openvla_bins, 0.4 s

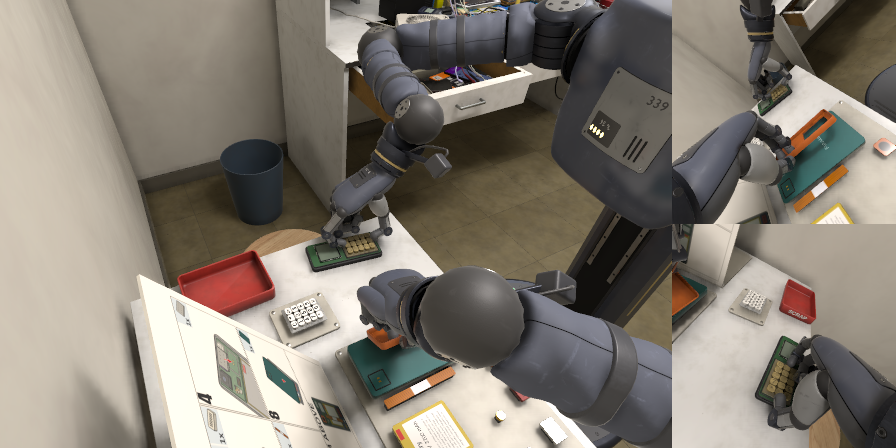R 37 35 712, 5 83 56, -95 20 -22, 26, tips 16 19 106, 16 75 107, 6 44 73, -10 40 65, -21 39 59. L 82 137 526, -1 72 69, 29 66 -69, 0, tips 17 -41 123, 24 -55 125, 6 -54 125, -10 -43 56, -22 -42 51. Base. Camera 1328, 1 -72 -69

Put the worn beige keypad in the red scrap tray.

128 123 123 128 128 128 28 128 129 128 128 127 128 128 128 126 128 128 126 128 129 126 128 128 128 128 128 128 1 128 128 128 128 128 128 128 128 128 128 128 128 128 128 128 128 128 128
